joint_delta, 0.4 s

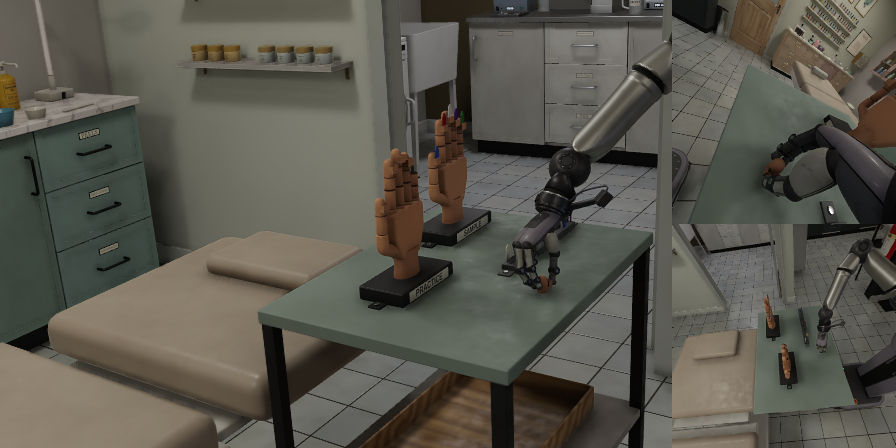R joints 134 51 19 123 -30 -19 -47, 384 -100 880, -21 13 -97, 52 85 0, 18, tips 12 21 105, 20 51 106, 5 51 106, -8 34 55. Torso joints 754. Base. Camera -180 1204 1468, 57 -76 -31, -81 -58 -8

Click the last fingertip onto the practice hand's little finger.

R593496494505523436535482t502518495i499492497m500495497r500500497 B500500500
